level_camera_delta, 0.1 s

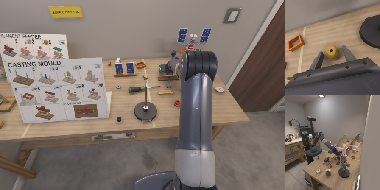R 155 587 786, -11 68 73, 99 0 15, 63. Base. Head -5 47. Camera 1510, 0 73 68, 100 0 0

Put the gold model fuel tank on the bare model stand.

R500502502500500500500 B500500500 E500500
